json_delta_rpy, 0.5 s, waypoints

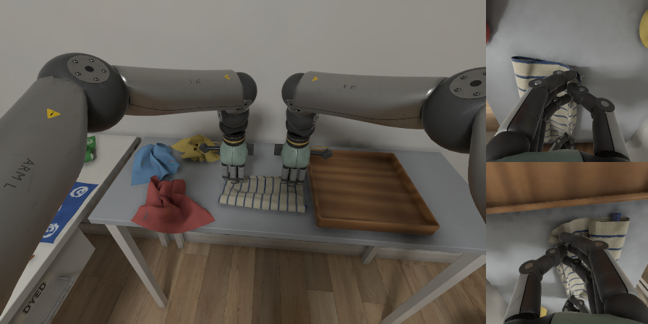R 664 -92 34, 4 -1 -100, -100 1 -4, 0, tips 0 -9 144, 23 -2 144, 0 8 148, -23 -3 145. L 661 79 34, 5 1 -100, 100 -1 5, 0, tips 0 10 145, 23 5 144, 0 -7 148, -23 2 144. Base. Camera 141 8 551, 75 7 -66, 9 -100 0

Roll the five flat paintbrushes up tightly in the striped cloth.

{"right": {"position": {"x": -0.1, "y": -0.4, "z": -0.5}, "thumb": {"thumb_x": 0.0, "thumb_y": 11.0, "thumb_z": -5.3}, "index": {"index_x": 0.0, "index_y": -0.5, "index_z": -0.6}, "middle": {"middle_x": 0.0, "middle_y": -10.3, "middle_z": -4.8}, "ring": {"ring_x": 0.0, "ring_y": -3.0, "ring_z": -1.5}}, "left": {"position": {"x": -0.1, "y": 0.3, "z": -0.4}, "rotation": {"roll": 0.0, "pitch": 0.1, "yaw": 0.0}, "thumb": {"thumb_x": 0.0, "thumb_y": -12.3, "thumb_z": -5.9}, "index": {"index_x": 0.0, "index_y": 0.4, "index_z": -0.2}, "middle": {"middle_x": 0.0, "middle_y": 11.2, "middle_z": -4.5}, "ring": {"ring_x": 0.0, "ring_y": 1.0, "ring_z": -0.5}}}
